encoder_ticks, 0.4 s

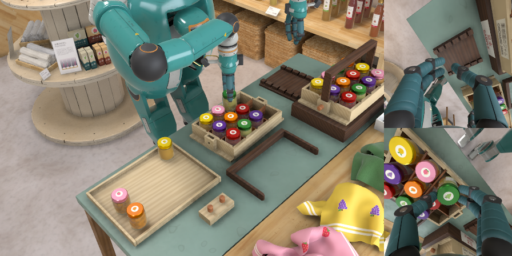R joints 92 39 -77 120 82 -88 -37, 339 -29 902, 4 -2 -100, -74 67 -4, 38, tips 0 -28 145, 12 27 146, -12 26 147. L joints 79 93 -65 132 -82 82 28, 341 296 962, -1 0 -100, 87 -50 -1, 12, tips 0 15 146, 12 -14 147, -12 -14 146. Torso joints 468. Base. Camera 1131 -807 1711, -60 46 -65, 66 74 -8
3099,2493,1171,3417,2986,1052,1622,38,0,-28,145,12,27,146,-12,26,147,2948,3102,1312,3548,1110,2983,2371,12,0,15,146,12,-14,147,-12,-14,146,468,0,0,2048

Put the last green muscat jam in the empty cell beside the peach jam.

3056,2517,1172,3397,2985,1093,1567,23,0,-2,135,12,6,139,-12,5,140,2948,3102,1312,3548,1110,2984,2371,12,0,15,146,12,-13,147,-12,-13,146,468,0,0,2048
